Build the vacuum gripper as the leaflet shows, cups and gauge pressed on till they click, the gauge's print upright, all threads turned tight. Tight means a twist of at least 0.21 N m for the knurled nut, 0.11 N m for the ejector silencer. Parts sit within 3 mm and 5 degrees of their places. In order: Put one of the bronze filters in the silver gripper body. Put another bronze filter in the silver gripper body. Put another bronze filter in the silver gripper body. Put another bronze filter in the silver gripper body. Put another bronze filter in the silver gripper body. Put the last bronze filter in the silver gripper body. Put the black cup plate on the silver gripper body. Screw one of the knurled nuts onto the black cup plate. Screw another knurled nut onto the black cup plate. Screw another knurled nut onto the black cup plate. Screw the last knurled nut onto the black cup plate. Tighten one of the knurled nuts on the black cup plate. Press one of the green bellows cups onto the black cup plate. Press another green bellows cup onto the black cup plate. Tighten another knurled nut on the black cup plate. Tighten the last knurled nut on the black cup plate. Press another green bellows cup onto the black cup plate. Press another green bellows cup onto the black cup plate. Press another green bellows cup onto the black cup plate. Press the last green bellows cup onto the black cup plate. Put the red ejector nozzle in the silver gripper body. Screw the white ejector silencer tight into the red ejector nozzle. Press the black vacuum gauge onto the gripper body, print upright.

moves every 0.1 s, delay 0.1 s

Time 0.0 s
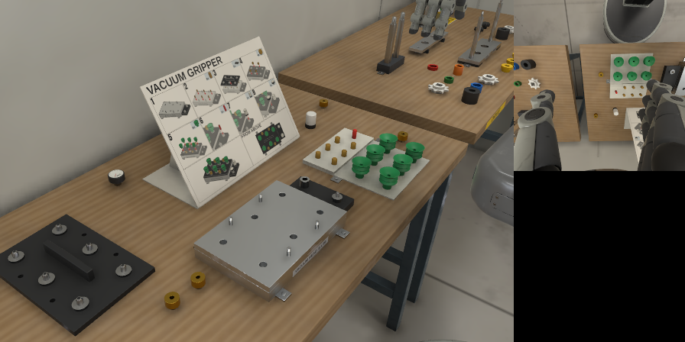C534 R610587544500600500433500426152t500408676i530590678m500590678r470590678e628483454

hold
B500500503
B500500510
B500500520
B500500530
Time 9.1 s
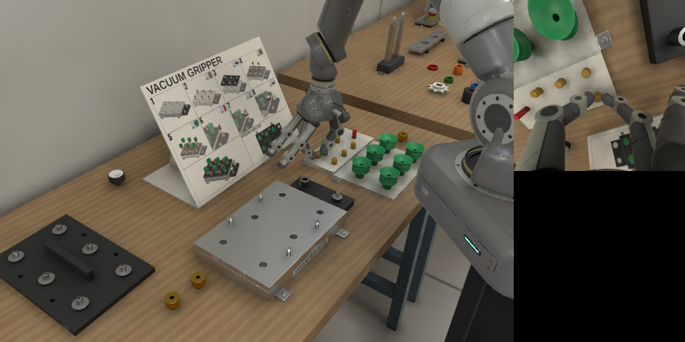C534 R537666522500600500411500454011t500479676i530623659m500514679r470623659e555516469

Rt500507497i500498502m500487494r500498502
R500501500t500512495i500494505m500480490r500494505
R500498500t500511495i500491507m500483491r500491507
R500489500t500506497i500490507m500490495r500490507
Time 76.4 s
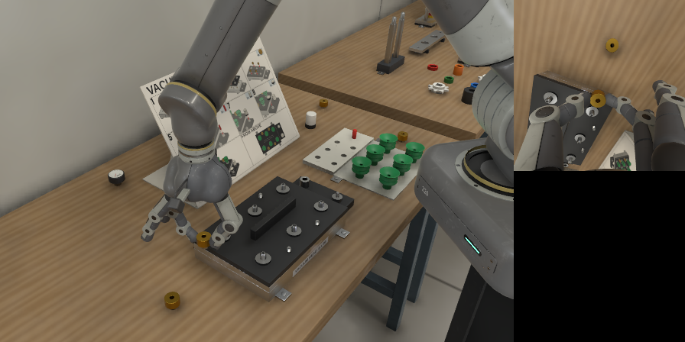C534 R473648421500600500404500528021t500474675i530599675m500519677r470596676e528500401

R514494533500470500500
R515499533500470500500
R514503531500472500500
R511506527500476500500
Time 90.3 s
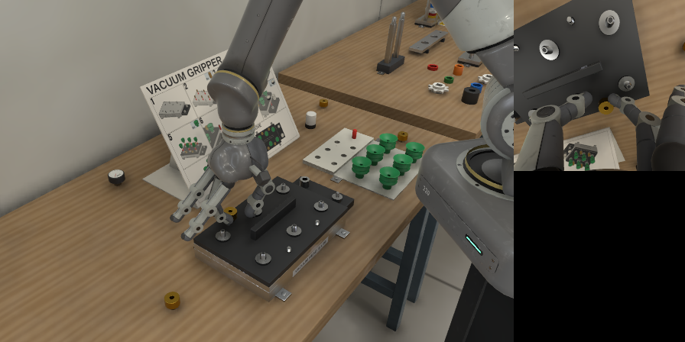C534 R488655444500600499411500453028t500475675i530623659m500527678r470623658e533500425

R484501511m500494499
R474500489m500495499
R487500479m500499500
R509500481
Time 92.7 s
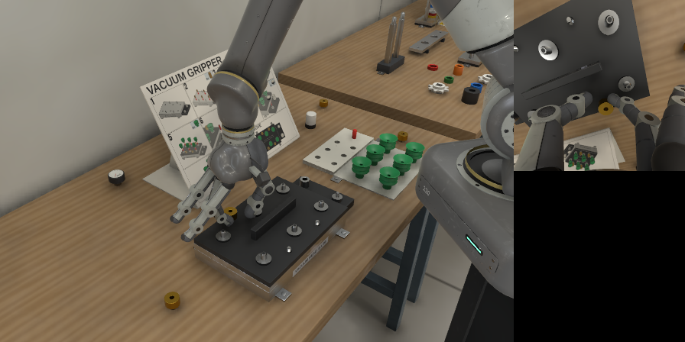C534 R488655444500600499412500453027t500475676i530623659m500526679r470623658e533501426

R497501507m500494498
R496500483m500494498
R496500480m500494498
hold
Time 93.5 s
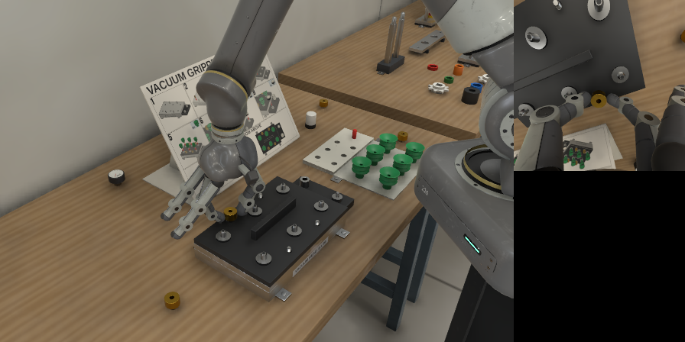C534 R484656445500600500411500454026t500473676i530623659m500523678r470623658e531502426

Rt500499500m500496500
Rt500499500m500495500
Rm500495500
Rt500508498i500501499m500490497
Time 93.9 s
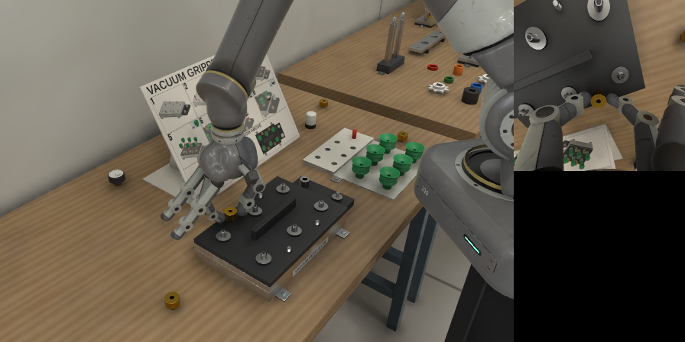C534 R484656445500600500411500454026t500472676i530623659m500522678r470623658e531502426

Rt500522492i500498502m500471486r500498502
Rt500529488i500494505m500460478r500493506
R500500501500504500500t500528487i500491507m500460477r500490508
R500499501500512500500t500529487i500491507m500459477r500490508
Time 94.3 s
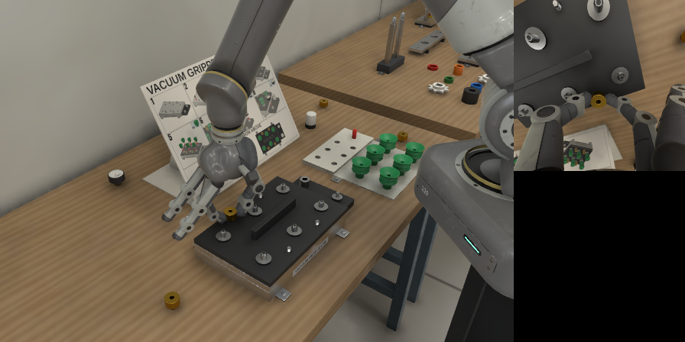C534 R484656445500600500411500455021t500475675i530618663m500519678r470620661e531502426

R499499501500517500500t500531486i500494505m500456474r500492506
R499499501500518500500t500534483i500497502m500451469r500494504
R500499501500518500500t500537481m500448465
R500499501500518500500i500498501r500497502
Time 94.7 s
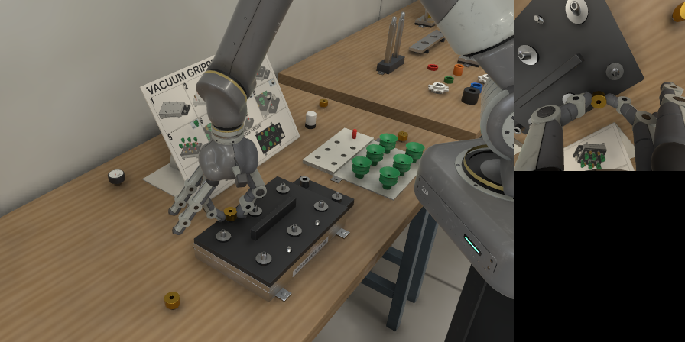C534 R484656445500600500402499478020t500476675i530609670m500519677r470609669e530502424

R499499501500518500500i500497502r500496503
R499499501500518500500
R500499501501518500500i500496502r500498501
R500499501501518499500i500498501r500501499
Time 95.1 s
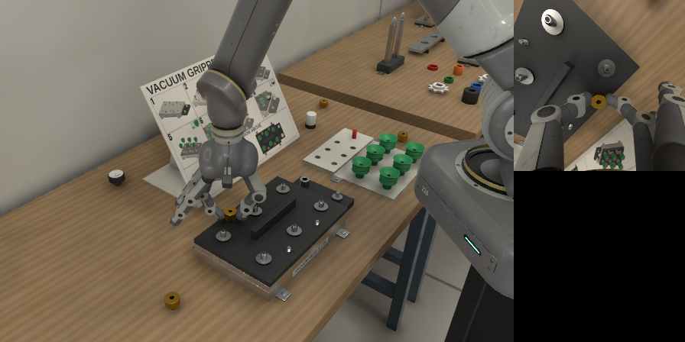C534 R484656445499600500400499506020t500476675i530606671m500519677r470606672e529502421

R500499501500518499500
R500499501500518500500i500497501r500499500
R500499501500518500500r500497502
R500499501500518500500i500497502r500496502
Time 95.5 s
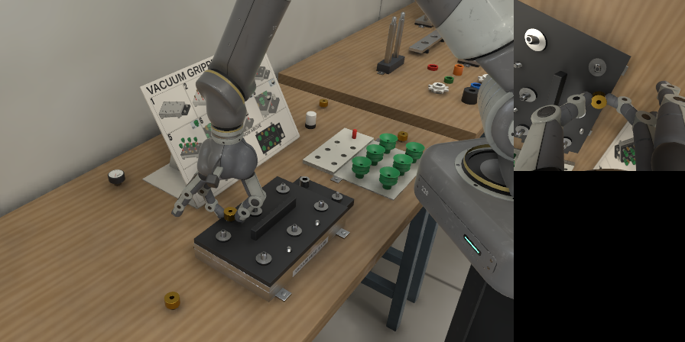C534 R484656445500600500406500533020t500476675i530602673m500520677r470605671e528502418

R500499501500518500500i500495502r500496502
R501499501500519500500
R502499503500519499500t500535482i500498501r500497501
R502499503500518499500i500497501r500497501
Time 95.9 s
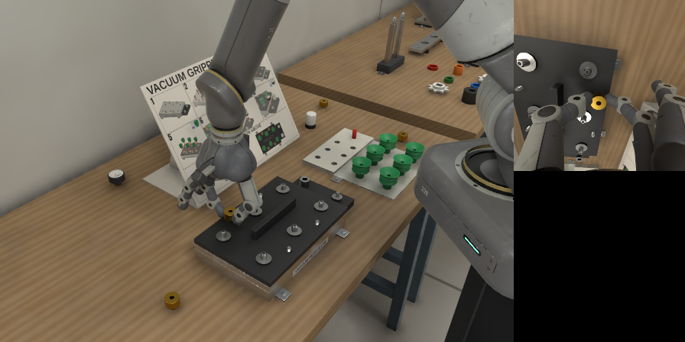C534 R483656445499600500419499558019t500477675i530597675m500519677r470601674e526503415

R502499502500518500500r500496501
R502499502500519500500i500498501m500448465r500496502
R502499502500519500500
R501499501500518499500
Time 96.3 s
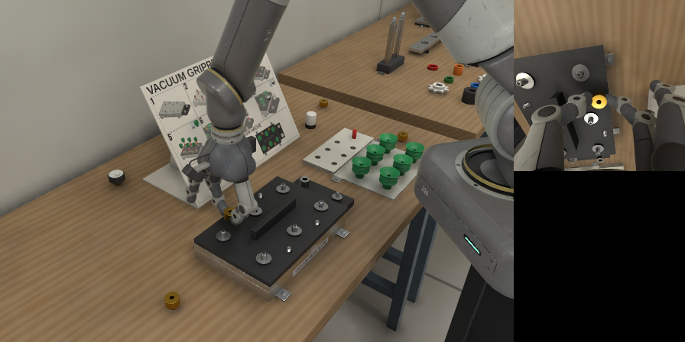C534 R484656446499600500437500578018t500477675i530595676m500519677r470596676e525503412

R501499501500519499500
R500499500500520500500
R500500500500494500500
hold
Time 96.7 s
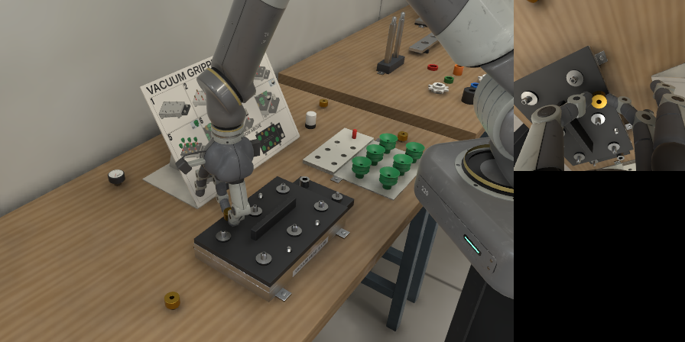C534 R484656446499600500456499590019t500477675i530596676m500519677r470595676e524504409

hold
hold
hold
R502499501499510500500
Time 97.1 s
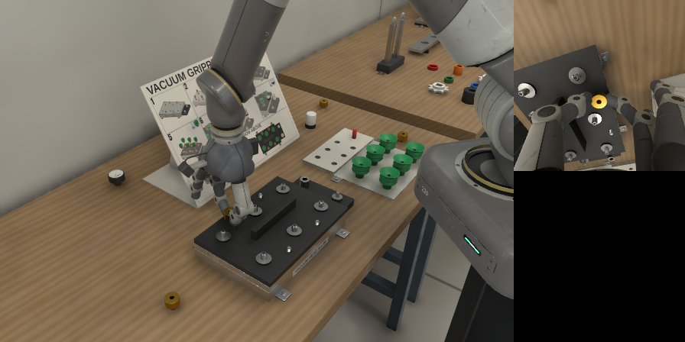C534 R484656446500600500446499584019t500477675i530596676m500519677r470595676e524504410

R502498502499520499500
R503498502500523499500
R503498502500523499500
R505499502500523499500
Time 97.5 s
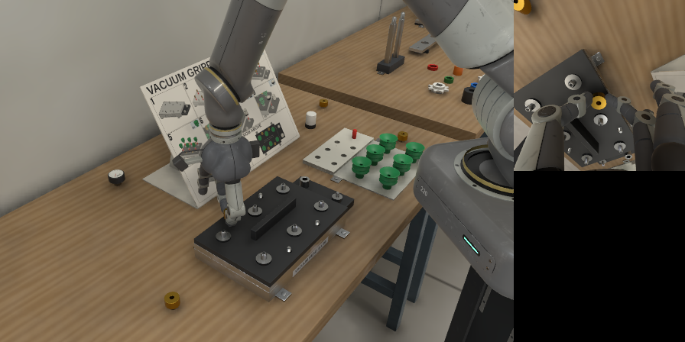C534 R483656446500600500471500596018t500477675i530596676m500519677r470595676e523504408

R506499502500522500500
R507499501500514500500
hold
hold
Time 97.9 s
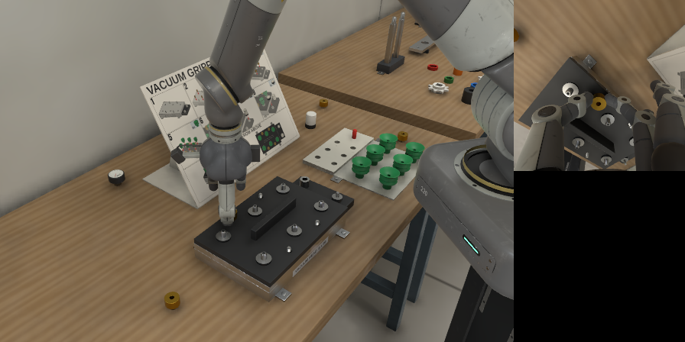C534 R482656446499600500495500600018t500477675i530596676m500519677r470595676e522505405

R501499500500500500500
hold
hold
hold
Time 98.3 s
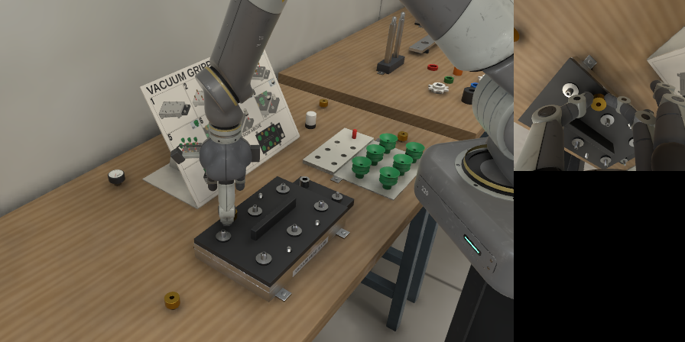C534 R482656446499600500494500600017t500478675i530596676m500518677r470595676e522505405

R500500500500500500500
hold
hold
hold
R500500500500500500500
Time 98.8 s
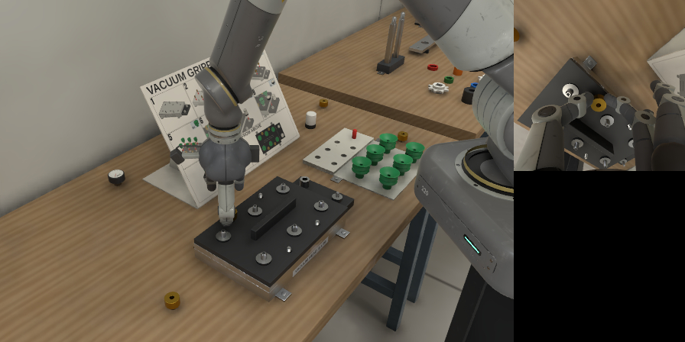C534 R482656446498600500493500600016t500478674i530596676m500518677r470595676e522505405

hold
hold
Rt500527485i500499500m500464474r500499500
Rt500526485
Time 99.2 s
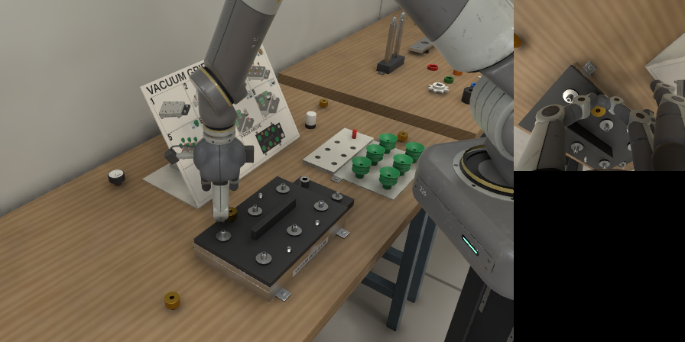C534 R479656446497600501492499600000t500487671i530596676m500504671r470595676e522506404

Rm500465474
R512500501t500523486i500501499m500467476r500501499
R516499501499502498500t500509494i500510495m500485490r500511495
R520499502499503497500t500486502i500517491m500516504r500520489
R520499502t500473504i500523486m500534507r500519489
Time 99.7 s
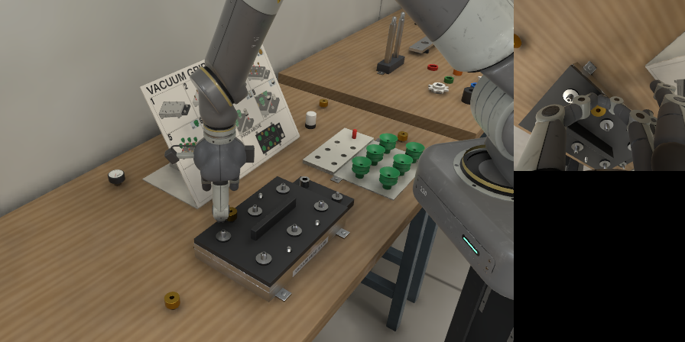C534 R479656446498600500493500600000t500487671i530597675m500504672r470596675e522506404

Rt500472504i500522485m500538507r500518488
Rt500480503m500539506r500514489
R504496501t500492501m500517501
R498489498t500499501m500501500
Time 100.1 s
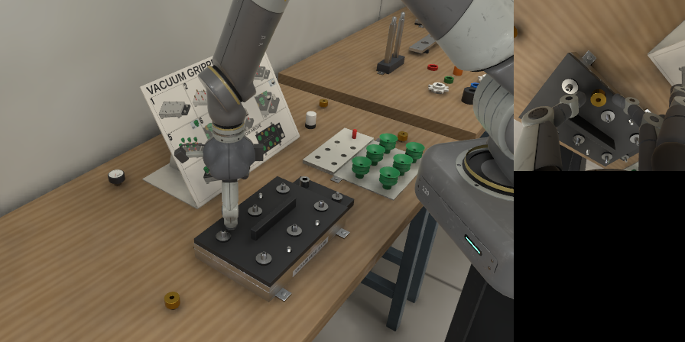C534 R485655446500600500495500600053t500462675i530622659m500538679r470620661e522505405

R497482494500499499500t500502500m500493499
R494481485500497499500
R486486474500495500500t500502500m500495500
R480492462500494500500
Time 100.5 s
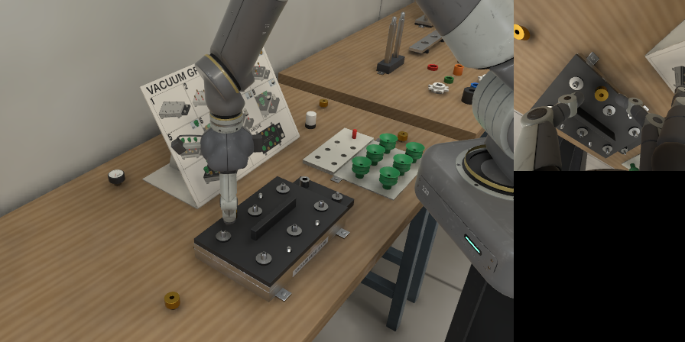C534 R483649443500600500493500600054t500461676i530624657m500538678r470624657e526501401

R477496454500493500500m500498500
R476500451500493500500t500501500
R476504451500493500500
R476509453500493500500t500501500m500499500
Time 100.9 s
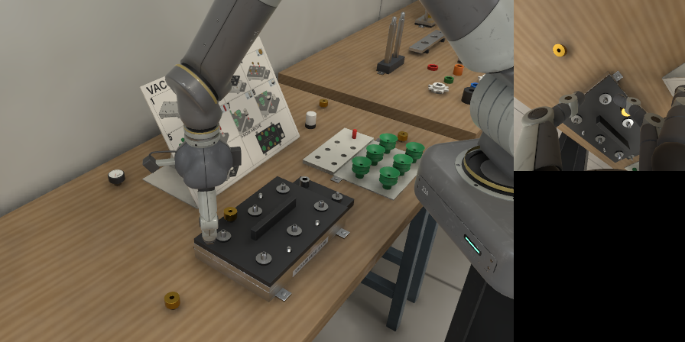C534 R473647424500600500483500599050t500462676i530624657m500536678r470624657e527502390

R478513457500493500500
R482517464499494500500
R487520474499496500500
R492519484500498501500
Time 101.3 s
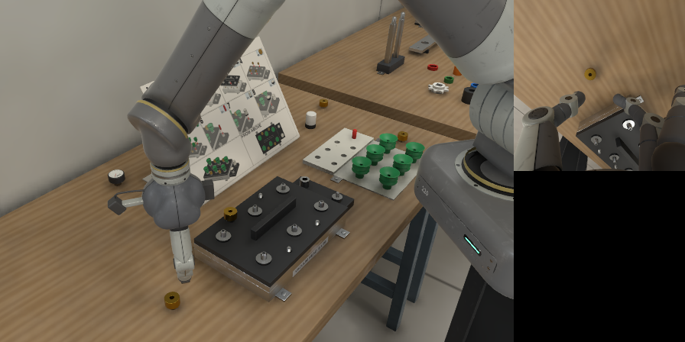C534 R464652405501600500473500596049t500463676i530624657m500535678r470624657e522508381

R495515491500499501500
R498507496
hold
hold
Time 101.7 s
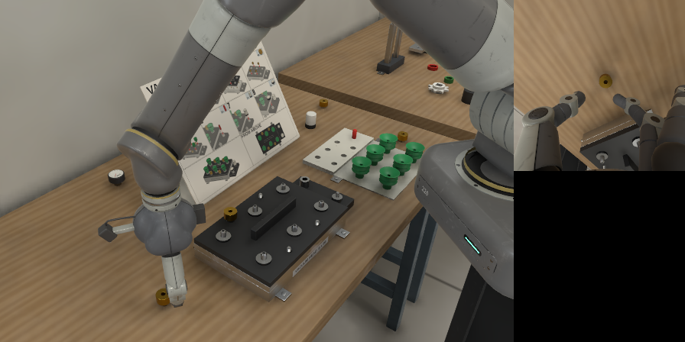C534 R461659400501600500471500596049t500463676i530624657m500535678r470624657e519512378

R501500500
R498500501
R490498505
R481497508500499500500
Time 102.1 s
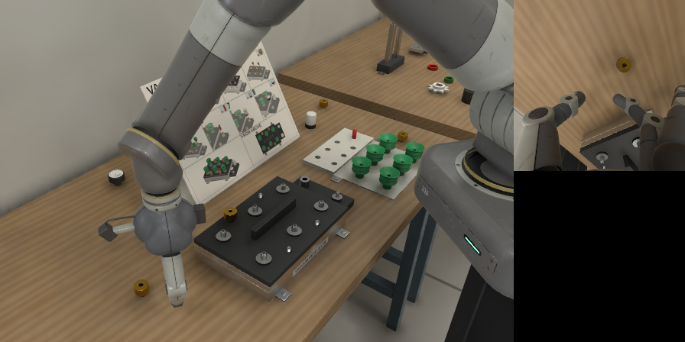C534 R461658400500600500471500596049t500463676i530624657m500535678r470624657e519512379

R474499510
R473501511
R477502510
R485503507
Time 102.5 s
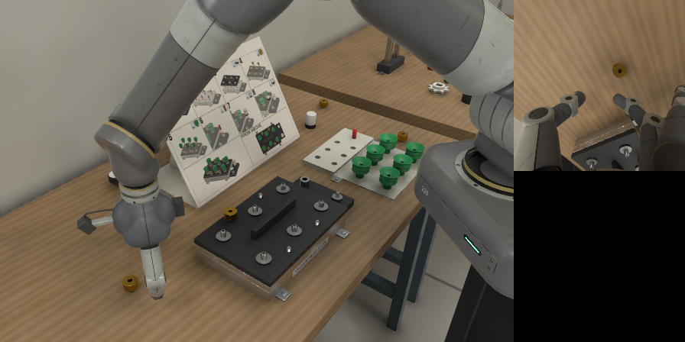C534 R450658404500600500470500596049t500463676i530624657m500535678r470624657e514517381

R493502503
hold
hold
R492499504500500501500
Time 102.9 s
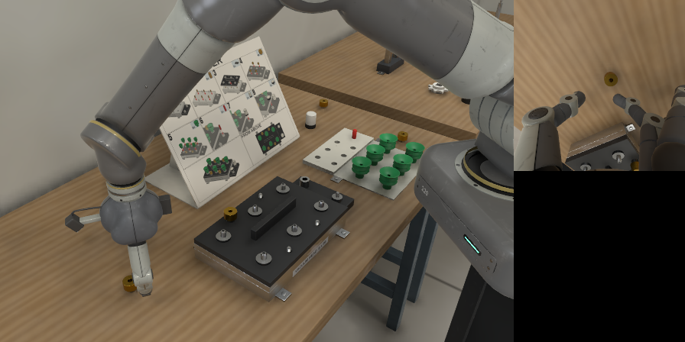C534 R446659406500600500470500595049t500463676i530624657m500535678r470624657e512520382

R483499507
R482500509
R485501507
R491501504
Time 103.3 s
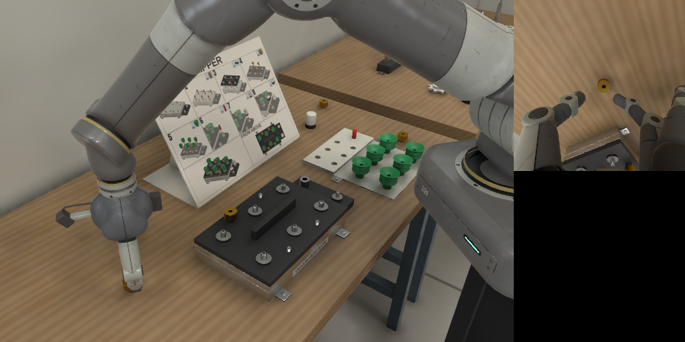C534 R441659409500600500470500596049t500463676i530624657m500535678r470624657e509523383

hold
hold
hold
R500507500t500505500m500495500
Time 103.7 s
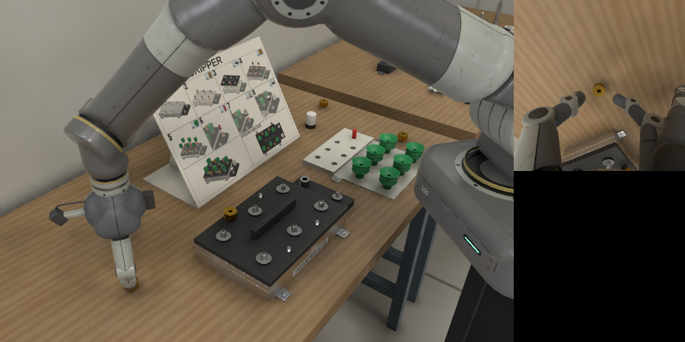C534 R438659410500600500470500596049t500463676i530624657m500535678r470624657e508525384

R500515500
R500518500m500495500
R500516500t500504500m500495500
R500512500t500504500m500495500
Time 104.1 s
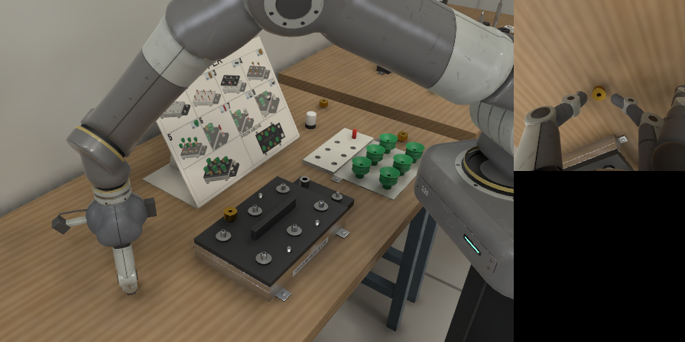C534 R438664410500600500470500595040t500467676i530624657m500530678r470624657e506528384

R500509500t500504500m500495500
R500505500t500504500m500495500
Rt500504500m500495500
Rt500504500m500495500
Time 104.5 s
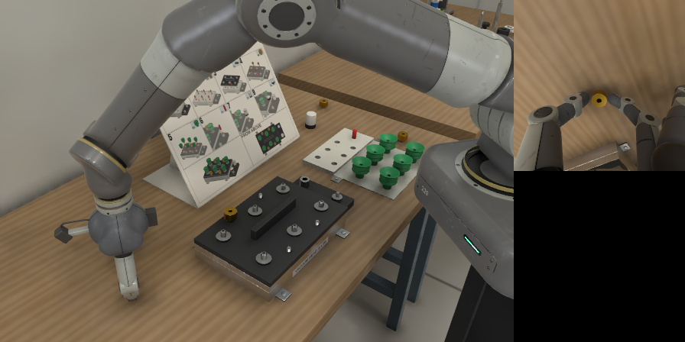C534 R438668410500600500470500595031t500471675i530624657m500525678r470624657e505531385

Rt500504500m500495500
Rt500504500m500495500
Rt500501500m500496499
R500499500t500507498i500497503m500488496r500495504
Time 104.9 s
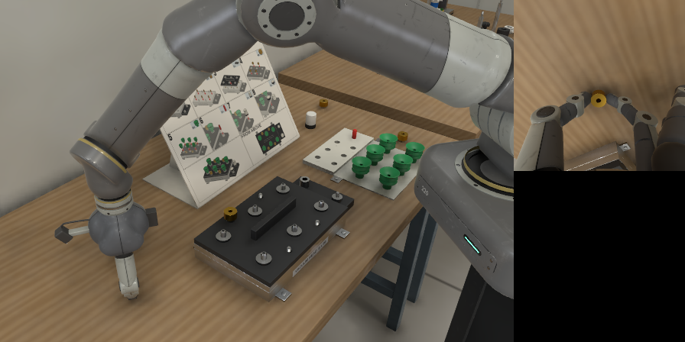C534 R438668410500600500470500595023t500474676i530624657m500521679r470624657e505530385

R500492500t500512496i500493506m500481492r500493506
R500484500t500514495i500493506m500479491r500493506
R500482500t500515495i500492506m500478491r500492506
R500485500i500492506m500479491r500492506
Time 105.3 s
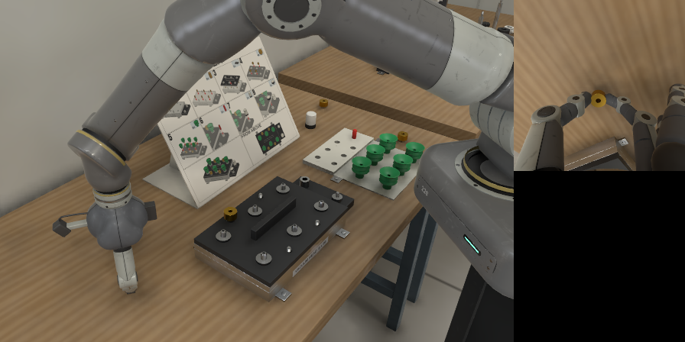C534 R438664410499600500470500595020t500475675i530618663m500519678r470618663e506528385

R500491500i500492506r500492506
Ri500492505r500492505
Ri500492505r500492505
Ri500494504r500492505
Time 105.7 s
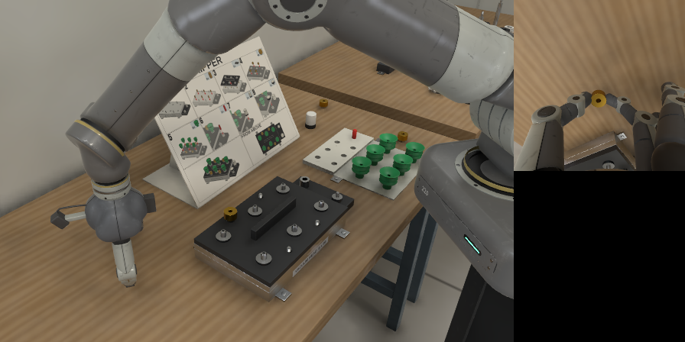C534 R438661410499600500470500596020t500476675i530608670m500519678r470608669e508526384

Ri500493504r500492505 B499500499
B490500493
Ri500497501 B476500483
R502498501500500500500i500498501 B464501475
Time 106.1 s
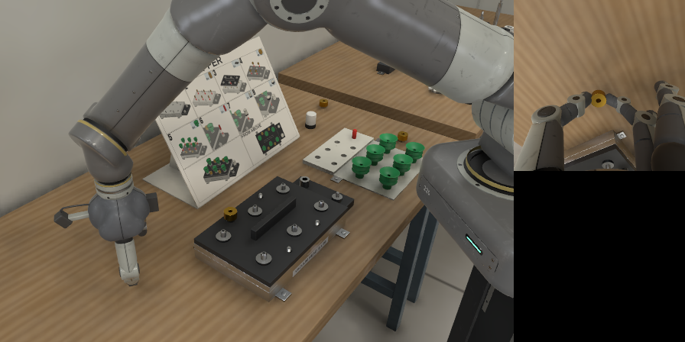C534 R441661413500600500471500596020t500476675i530601674m500519678r470600675e509526385

R502498502i500497501 B461501472
B469501478
R499501498 B485500490
Ri500497501
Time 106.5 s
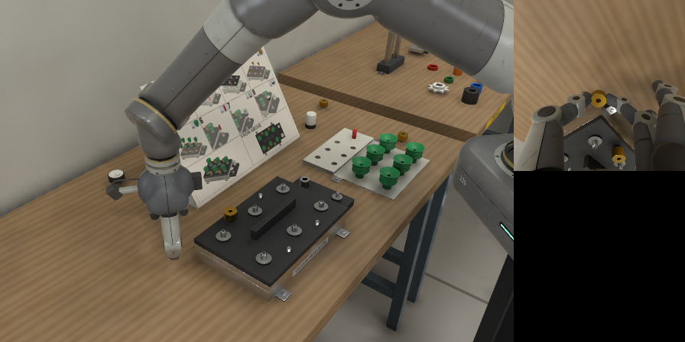C534 R457661428499600500479500598020t500476675i530598675m500519678r470599675e523526396

hold
hold
hold
hold
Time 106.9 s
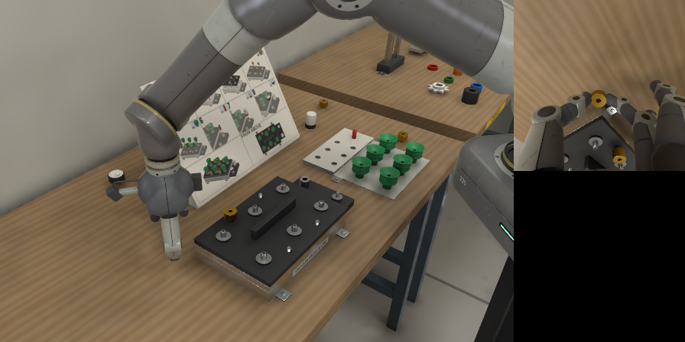C534 R457661427500600500478500598020t500476675i530595676m500519678r470599675e523526396

hold
R501487500
R504474501
R513466503500502500500
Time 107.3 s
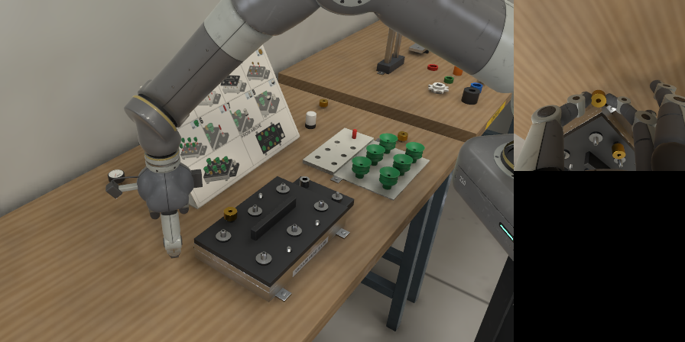C534 R457657427500600500478500598020t500476675i530595676m500519678r470599675e524525396

R525465506500505500500
R541471509500508500500
R554480512500509499500
R559489513500510499500
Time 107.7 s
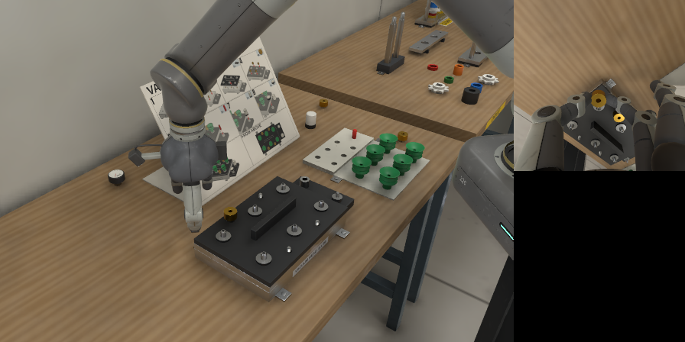C534 R471644430499600500487500599020t500476675i530595676m500519678r470599675e534511395

R560495514500511499500
R561499513500510499500
R561501514500510499500
R561503513500511499500
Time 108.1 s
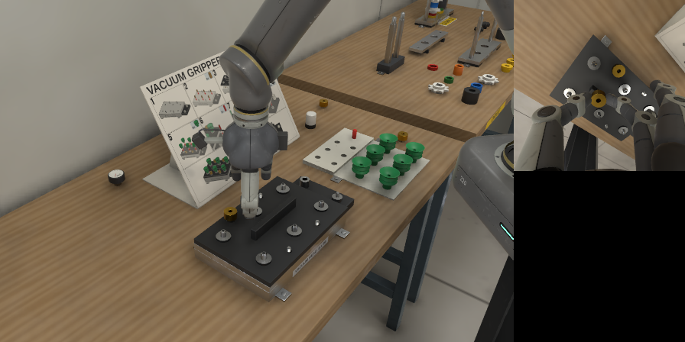C534 R498642436499600500503500600020t500476675i530595676m500519678r470599675e547498397

R559506513500511499500
R551511512500509499500
R541515509500507499500
R529516506500505499500
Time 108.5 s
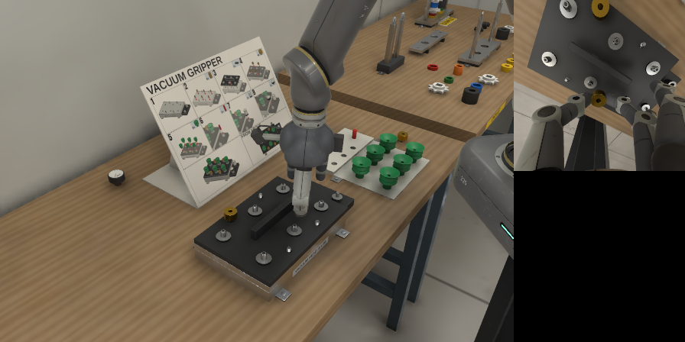C534 R522646441499600500518500598020t500476675i530595676m500519678r470599675e556492403

R518515504500503499500
R509509502
hold
hold
